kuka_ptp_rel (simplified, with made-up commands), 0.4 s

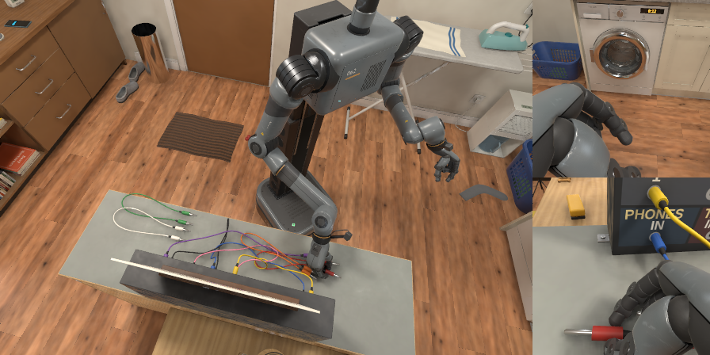R joints -10 20 -18 94 -19 -56 113, 515 -317 14, 43 27 -86, 32 -94 -14, 4, tips 17 32 123, 25 61 124, 6 44 74, -13 40 66. L joints -13 25 -26 125 -19 -80 115, 482 239 167, 48 -30 -83, -35 -93 14, 12, tips 17 -27 123, 25 -66 125, 6 -44 75, -13 -40 67. Torso joints 797. Base. Camera 594 -684 1076, -43 31 -85, 52 85 5

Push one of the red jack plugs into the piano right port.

R: PTP_REL {A1 0.04, A2 -0.01, A3 0.01, A4 0.01, A5 0.03, A6 -0.05, A7 -0.04}
R: GRIP(0.0)
R: SET_thumb({thumb_x 0.1, thumb_y 6.3, thumb_z 0.0})
R: SET_index({index_x -0.2, index_y -4.8, index_z -0.2})
R: SET_middle({middle_x 0.0, middle_y -0.5, middle_z 1.2})
R: SET_ring({ring_x 0.0, ring_y 0.3, ring_z 0.9})
L: PTP_REL {A1 0.05, A2 -0.01, A3 0.01, A4 -0.04, A5 0.03, A6 -0.02, A7 -0.01}
